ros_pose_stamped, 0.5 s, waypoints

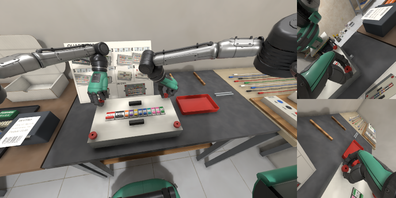R 497 -165 76, 1 0 -100, 12 -99 0, 17, tips 9 32 123, 24 63 125, 6 63 124, -10 43 56, -22 42 51. L 498 153 75, -1 -1 -100, 98 -21 -1, 17, tips 21 -31 124, 23 -64 125, 6 -62 124, -10 -43 56, -22 -42 51. Base. Head -9 38. Camera 144 -14 426, 69 -12 -72, -15 -99 2
right_pose: {position: {x: 0.4971, y: -0.1649, z: 0.0758}, orientation: {x: 0.998, y: 0.062, z: 0.006, w: 0.001}}
right_gripper: {position: 0.0166}
right_thumb: {thumb_x: 0.0090, thumb_y: 0.0315, thumb_z: 0.1233}
right_index: {index_x: 0.0243, index_y: 0.0629, index_z: 0.1248}
right_middle: {middle_x: 0.0058, middle_y: 0.0635, middle_z: 0.1241}
right_ring: {ring_x: -0.0105, ring_y: 0.0430, ring_z: 0.0561}
right_little: {little_x: -0.0221, little_y: 0.0422, little_z: 0.0508}
left_pose: {position: {x: 0.4983, y: 0.1528, z: 0.0750}, orientation: {x: 0.778, y: 0.628, z: -0.007, w: 0.001}}
left_gripper: {position: 0.0170}
left_thumb: {thumb_x: 0.0212, thumb_y: -0.0310, thumb_z: 0.1235}
left_index: {index_x: 0.0228, index_y: -0.0642, index_z: 0.1250}
left_middle: {middle_x: 0.0057, middle_y: -0.0618, middle_z: 0.1243}
left_ring: {ring_x: -0.0100, ring_y: -0.0429, ring_z: 0.0558}
left_little: {little_x: -0.0219, little_y: -0.0419, little_z: 0.0508}
base: {forward: 0.0000, left: 0.0000, turn_left: 0.000}
head: {pan: -0.155, tilt: 0.665}

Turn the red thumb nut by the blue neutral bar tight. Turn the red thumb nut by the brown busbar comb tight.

right_pose: {position: {x: 0.4960, y: -0.1655, z: 0.0765}, orientation: {x: 1.000, y: 0.022, z: 0.002, w: 0.001}}
right_gripper: {position: 0.0017}
right_thumb: {thumb_x: 0.0232, thumb_y: 0.0619, thumb_z: 0.1103}
right_index: {index_x: 0.0215, index_y: 0.0472, index_z: 0.1190}
right_middle: {middle_x: 0.0057, middle_y: 0.0499, middle_z: 0.1184}
right_ring: {ring_x: -0.0107, ring_y: 0.0433, ring_z: 0.0560}
right_little: {little_x: -0.0218, little_y: 0.0422, little_z: 0.0507}
left_pose: {position: {x: 0.4982, y: 0.1550, z: 0.0742}, orientation: {x: 0.804, y: 0.594, z: -0.004, w: -0.003}}
left_gripper: {position: 0.0011}
left_thumb: {thumb_x: 0.0093, thumb_y: -0.0604, thumb_z: 0.1104}
left_index: {index_x: 0.0218, index_y: -0.0500, index_z: 0.1204}
left_middle: {middle_x: 0.0058, middle_y: -0.0507, middle_z: 0.1194}
left_ring: {ring_x: -0.0101, ring_y: -0.0432, ring_z: 0.0557}
left_little: {little_x: -0.0216, little_y: -0.0419, little_z: 0.0508}
base: {forward: 0.0001, left: 0.0001, turn_left: 0.000}
head: {pan: -0.154, tilt: 0.664}
